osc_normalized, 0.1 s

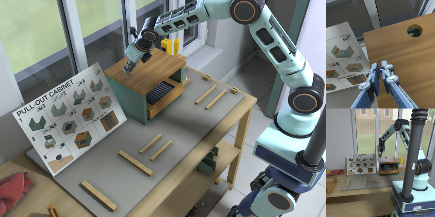R 709 169 275, 51 0 -86, 0 -100 0, 7. Base. Camera -153 956 1119, 47 -56 -68, -76 -64 0

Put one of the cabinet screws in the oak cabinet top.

[0.016, 0.028, -0.011, 0.000, 0.000, 0.000, 1.00, 0.000, 0.000, 0.000]
